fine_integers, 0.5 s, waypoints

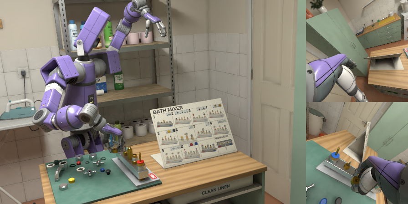R 475 -316 130, 1 -1 -100, 59 80 0, 20, tips 15 29 124, 24 65 125, 6 64 125, -10 43 56. L 349 279 616, 0 0 -100, -100 0 0, 96, tips 15 12 123, 21 -106 124, 4 -106 125, -13 -107 122. Base. Camera 1443 -1408 704, -54 80 -24, 84 54 -7
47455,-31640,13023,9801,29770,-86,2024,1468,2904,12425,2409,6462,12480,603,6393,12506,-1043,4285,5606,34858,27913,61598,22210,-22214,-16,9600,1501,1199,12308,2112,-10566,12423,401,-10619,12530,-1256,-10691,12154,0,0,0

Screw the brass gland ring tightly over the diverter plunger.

47516,-24709,14657,5168,30948,-59,634,1504,3898,12190,2335,6095,12376,595,5839,12241,-1040,4208,5666,34795,27939,61688,22227,-22205,1,9600,1500,1199,12308,2112,-10565,12424,401,-10619,12530,-1256,-10691,12154,-75,-31,0
